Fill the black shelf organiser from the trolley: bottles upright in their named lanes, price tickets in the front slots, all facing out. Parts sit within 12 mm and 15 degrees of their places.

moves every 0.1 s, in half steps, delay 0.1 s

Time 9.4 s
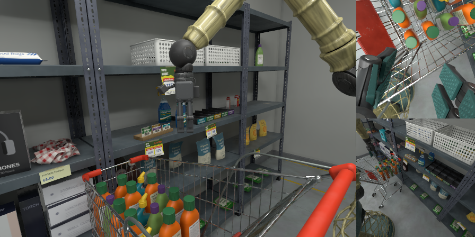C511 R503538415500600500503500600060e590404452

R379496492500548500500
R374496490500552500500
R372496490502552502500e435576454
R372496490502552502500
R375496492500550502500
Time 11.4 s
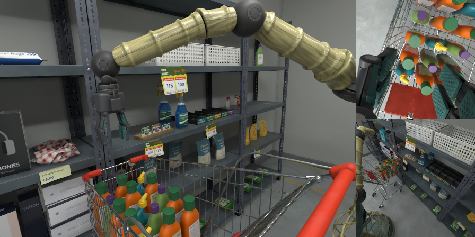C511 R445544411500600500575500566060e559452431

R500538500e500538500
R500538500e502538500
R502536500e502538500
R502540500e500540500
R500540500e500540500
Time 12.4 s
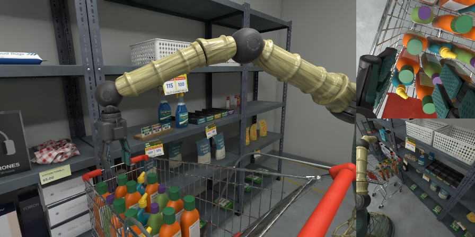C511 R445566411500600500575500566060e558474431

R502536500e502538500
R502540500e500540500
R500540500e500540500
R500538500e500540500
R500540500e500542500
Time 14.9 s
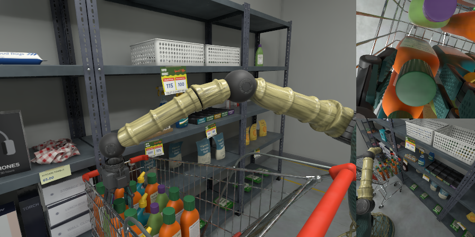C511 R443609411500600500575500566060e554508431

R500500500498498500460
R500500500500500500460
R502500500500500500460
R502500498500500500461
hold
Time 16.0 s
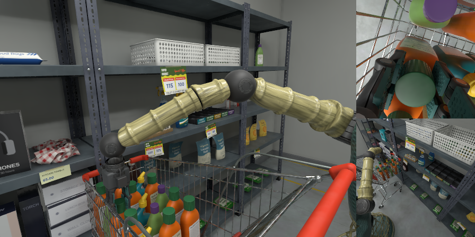C511 R443609411500600500575500567038e554508431

R500466500500464500500
R502472500500448500500
R500484498500430500500
R500492500500416500500
R502496500500408500500
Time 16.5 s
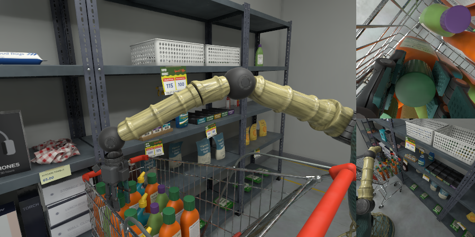C511 R443604411500600500541500591038e554506435

R502494500500408500500
R502494500498408500500
R500496500498406500500
R500498500500406500500
R500496500500406502500
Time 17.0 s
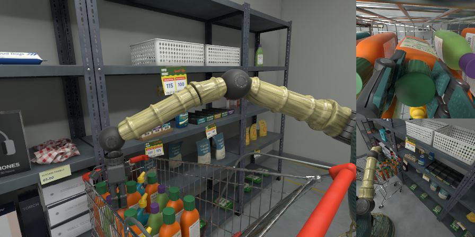C511 R443604411500600500462501593038e553507442

R502496498500406500500e497510532
R502494500500408500500
R502496500498408500500
R502496500498406500500
R502496500500408500500
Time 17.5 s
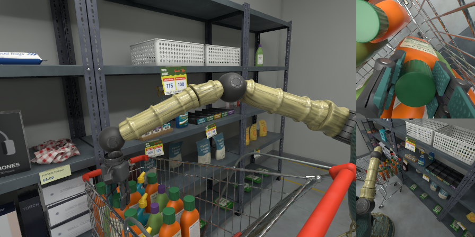C511 R443604411500600500402500519038e552510450

R500498500500412500500
R500502500500424500500
R502508498500440500500
R502518498500456500500
R502524498500470500500
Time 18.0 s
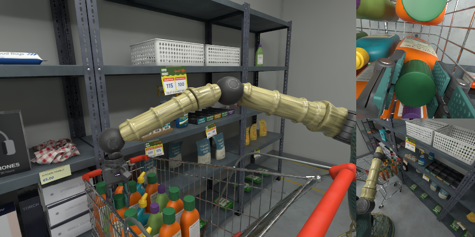C511 R443605411500600500416500446038e550514454

R500516502500484502500
hold
R502498500
R502502498500500500510
R500502500500500500509
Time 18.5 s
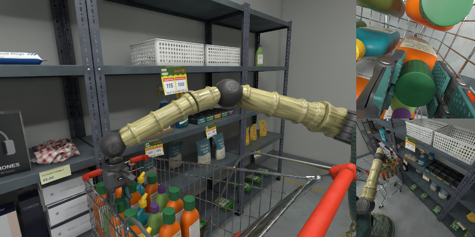C511 R443609411500600500425500434038e550516455

hold
R500500500500500500500
R502500498500500500513
hold
R500498500
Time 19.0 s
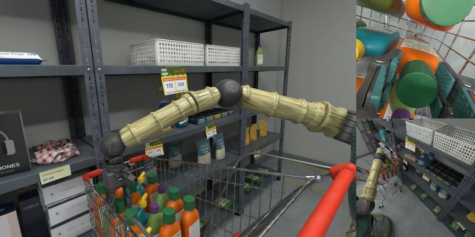C511 R443609411500600500425500434047e550516455

hold
hold
hold
R500480500
R500458500
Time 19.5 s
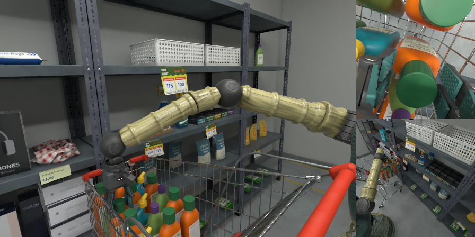C511 R443609411500600500425500434060e550516455

R502430500e509472505
R502416504e513466509
R504428524500502500500
R509456549500506500500
R512484581500510498500
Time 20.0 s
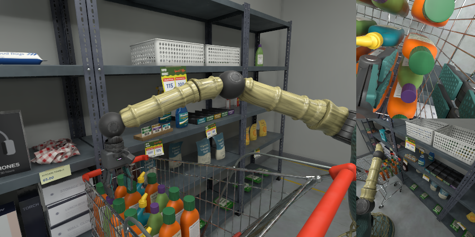C511 R444592414499600500425499434060e553508457

R514500605500512498500
R514506603500512500500
R513508589500510500500
R510514557500508500500
R505520530
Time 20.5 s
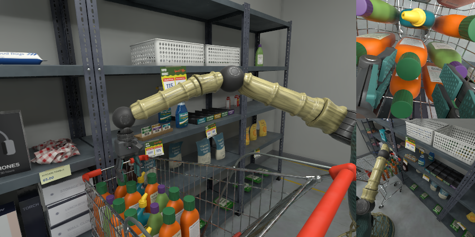C511 R447591440500600499418499443060e558502474

R503516510
hold
hold
hold
hold
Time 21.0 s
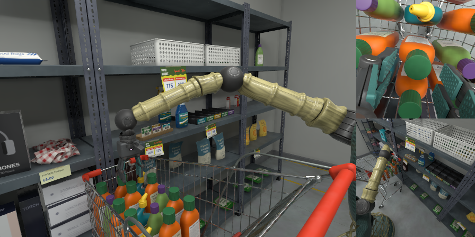C511 R448594443500600500417499444060e558502477

hold
R500498498
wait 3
R498514498
R498532498
R498550498e488528503
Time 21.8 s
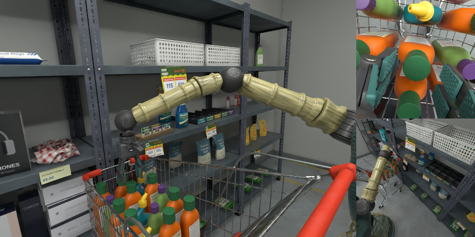C511 R448595442500600500417499444060e558503476

R500558498
R500552500
R500536498
R502520498
hold
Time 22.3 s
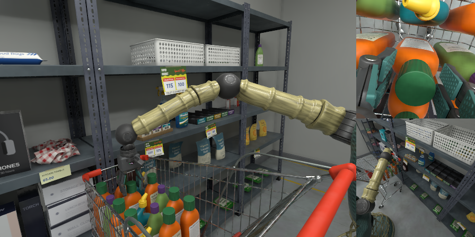C511 R447609442500600500417500444060e555510476

hold
R500498500500500500460
R500498500500500500460
R500498498500500500460
R500498498500500500462
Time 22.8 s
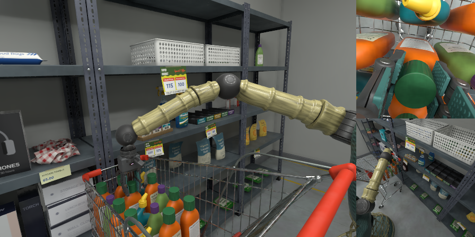C511 R447609442500600500417500444038e555510476

hold
hold
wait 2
R500482500500508500500
R500468500500520500500
R502466500500536500500
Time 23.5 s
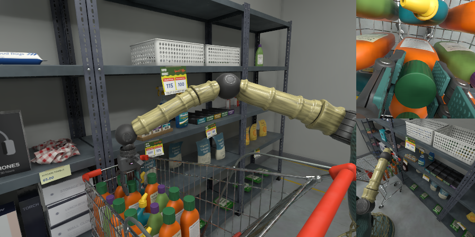C511 R447608442500600500415500448038e555510476

R502472498500552500500
R500484500502568500500
R500492498502582500500
R502496498500590500500e502486478
R502494500500592500500
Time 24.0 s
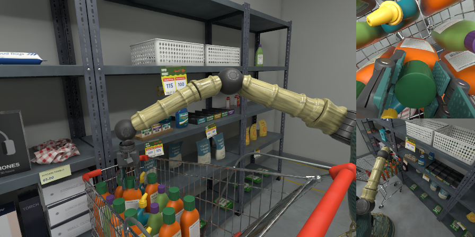C511 R447604442500600500400500507038e556504471

R502494500500592500500
R500494498502592500500
R500492498502592500500
R502494500502592500500
R502496500500592500500
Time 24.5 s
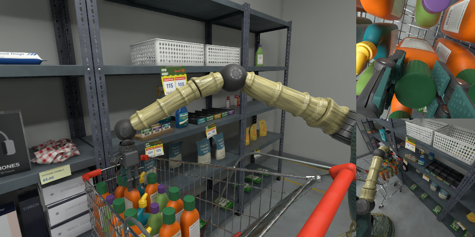C511 R447604442500600500443500582038e556501463

R500496500500592502500
R500494498502592502500e501490470
R502492498500594500500
R502492498500592500500
R500496500500586500500
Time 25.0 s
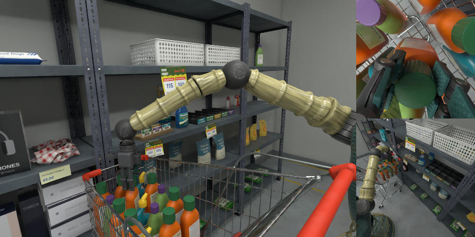C511 R447604442500600500520500598038e557498454

R500502498500572500500
R502508500500558500500
R502518500500544500500
R502522500500530500500
R500514498500516500500
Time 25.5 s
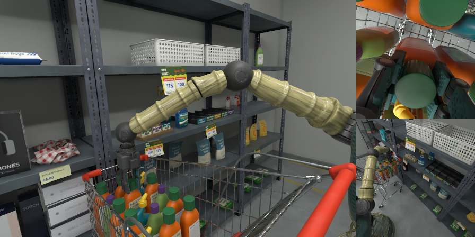C511 R447608442500600499577500564038e556499446

hold
R502494500
R504498500500500500510
R502500500500500500509
hold
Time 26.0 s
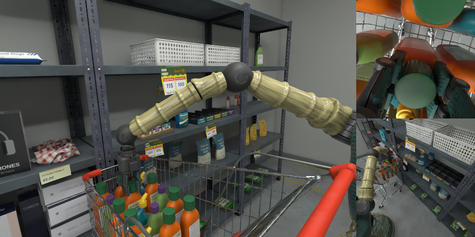C511 R447610442500600499580500560042e556500445

hold
R502500500500500500513
hold
R500500500
hold
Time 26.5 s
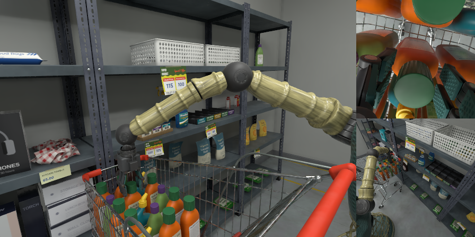C511 R447609442500600499580500560060e556500446

hold
hold
hold
R500484498
R500466498
R502438500
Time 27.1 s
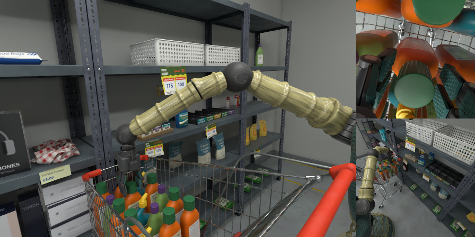C511 R447609442500600499580500560060e556500446

R504420500
R512424495
R527442489
R551470483500502500500
R574490477500504500500
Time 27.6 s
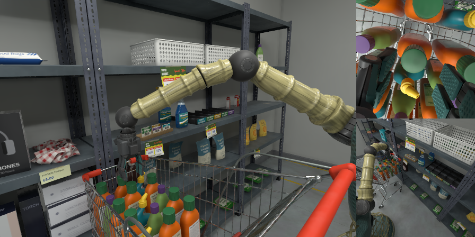C511 R450591441500600499580500560060e562488445

R593500469
R605502464500502498500
R609502463500504498500
R605502466
R590504471500504498500
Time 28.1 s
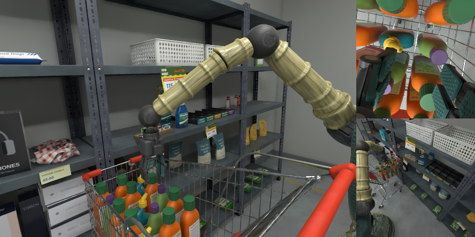C511 R473590434499600499581501558060e577468439

R570506477e537466488
R543514486e518484494
R521520492e502500496
R506516495e496504498
R502506498e498502500
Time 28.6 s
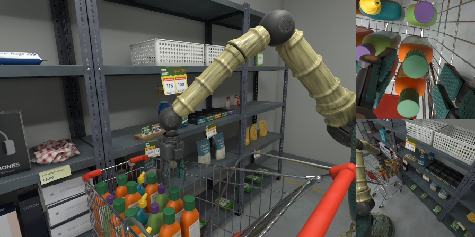C511 R492593427500600499583501556060e586460435

Re500500502
hold
R500502500
R500516500
R500532500
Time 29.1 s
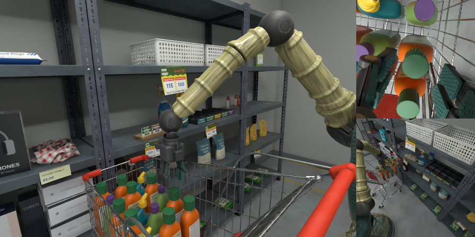C511 R492594427500600499583500556060e585461435

R500548498
R498558498
R500552500
R500538500
R502518500
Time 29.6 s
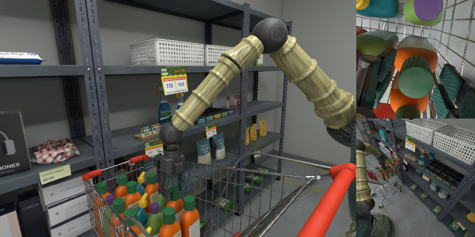C511 R492607427500600499583500556060e579467435

hold
hold
R500498498500500500460
R500500498500500500460
R500500500500500500460
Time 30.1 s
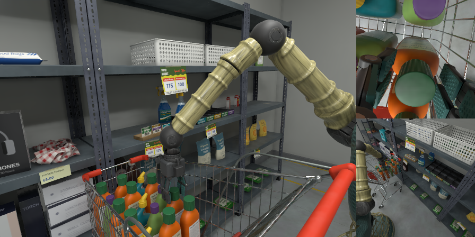C511 R492609427500600499583500556057e578468435

R500500500500500500461
hold
hold
R500484500502494500500
R500470500502484500500
R500466500500468502500
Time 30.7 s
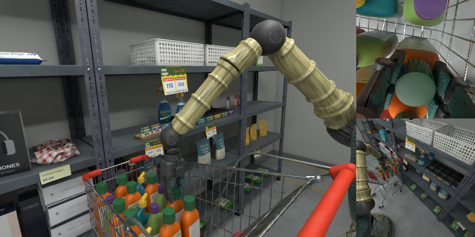C511 R492609427500600500582500558039e579468435

R502470500500452500500
R500482500500434500500e498496560
R500492500500418500500e493502573
R500496500498412500500e491508571
R502496500498410500500
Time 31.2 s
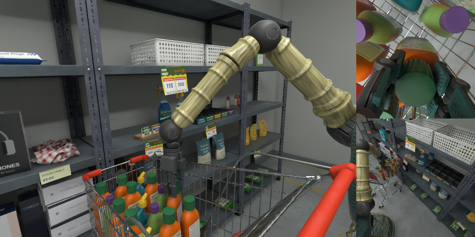C511 R492603427500600500548500588038e579465447

R502496500500408500500
R502498500500408500500
R500498500498410500500
R500496500498410500500e491526571
R502494500500408500500
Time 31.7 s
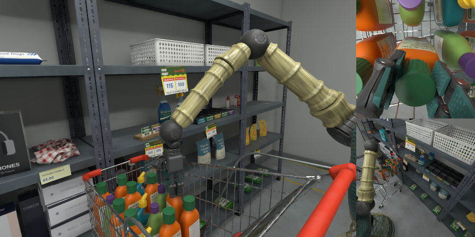C511 R492603427500600500463500593038e577470465

R502496498500408500500
R502498498500410500500
R500496500498410500500e490534561
R500496500498410500500
R502498500500416500500
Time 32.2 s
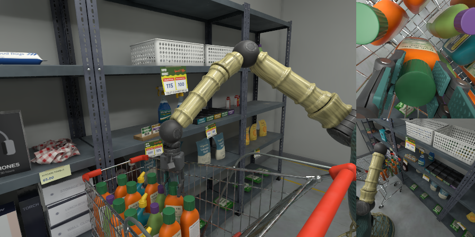C511 R492603427500600500402500522038e575477482

R502506498500430500500e492532537
R502512498500444500500
R500520500498458500500
R502526500498472500500
R502516500500486500500
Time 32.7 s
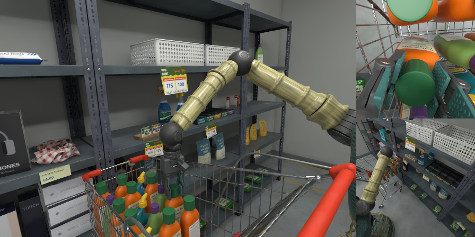C511 R492607427500600499408500460038e572486491

hold
hold
R500502500500500500510
R500502500500500500508
hold
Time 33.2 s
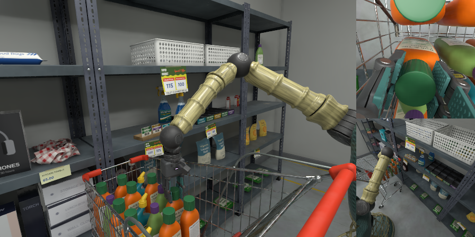C511 R492609427500600499411500455038e571487491

hold
R500500500500500500514
hold
hold
hold
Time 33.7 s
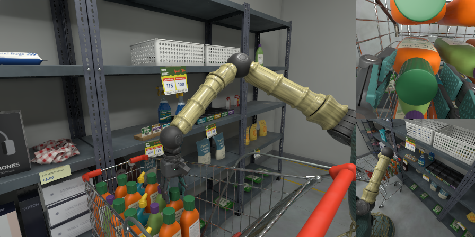C511 R492609427500600499411500454061e571488491

hold
hold
R502486498
R502466498
R500440500
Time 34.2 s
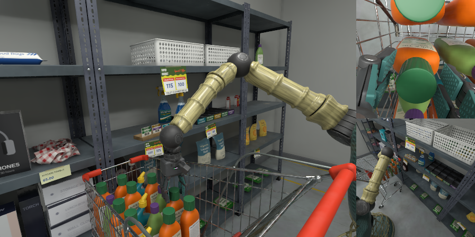C511 R492607427500600499411500454061e572487492

R502424498e525472510
R507426491500496500500e525472508
R518442480500490500500e518476502
R532470461502482500500e512482495
R545494445502476500500
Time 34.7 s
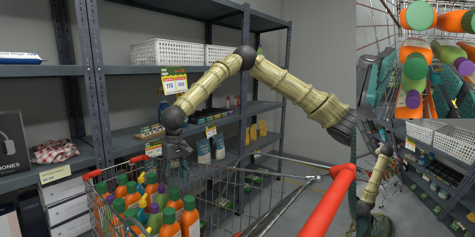C511 R495590424500600499413499450061e578480493

R549506445500474500500
R544508452500478500500
R529516467500484498500
R514522483500492498500
R505516493
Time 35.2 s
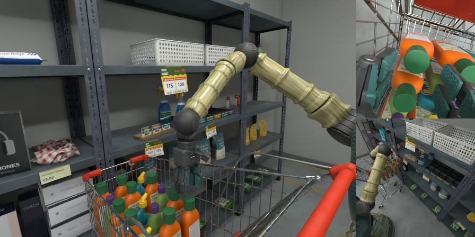C511 R505592412500600500425500434061e578477489

hold
hold
hold
R500516500
R502532500
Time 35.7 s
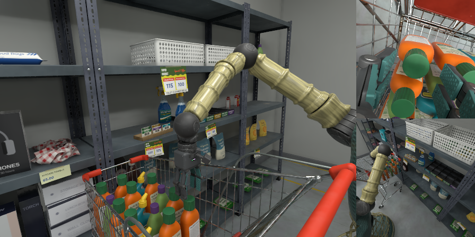C511 R506594412500600500425500434061e577478489

R502550500
R500558500
R500552500e480526498
R500536500e486520501
R502520500e494508499
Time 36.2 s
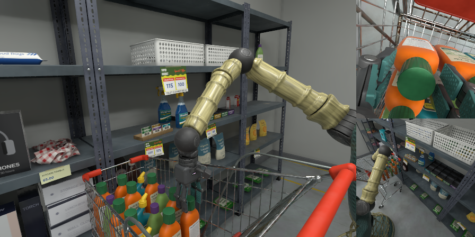C511 R506608412500600500425500434061e573483487

hold
hold
R500498500500500500460
R500500500500500500460
R500500500500500500460
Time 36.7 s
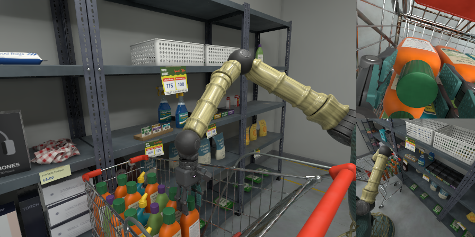C511 R506609412500600500425500434051e572484487

R500498500500500500460
hold
hold
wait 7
R502482500500504500500
R502464500500512500500
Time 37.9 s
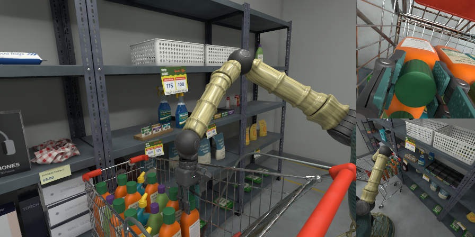C511 R506609412500600500425500434038e572484487

R500454500500526500500
R500456500500540500500
R500470498500558500500
R500486498500576500500e514466462
R500494500502586500500e512466453
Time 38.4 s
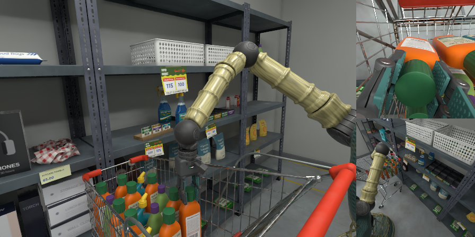C511 R506600412500600499405500468038e576476484

R502496500502590500500
R502496500502594502500
R502496498500594502500
R500494498500594500500
R500494500500594500500e516474438
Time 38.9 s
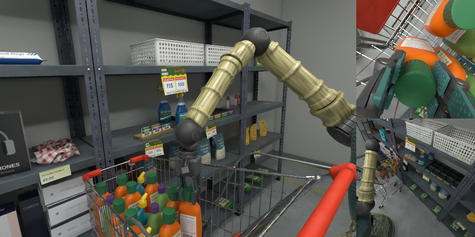C511 R507601412500600499416500554038e580466468

R500494500502594500500
R500494500502594500500
R500494498500592500500
R500496500500592500500
R502496502502594500500
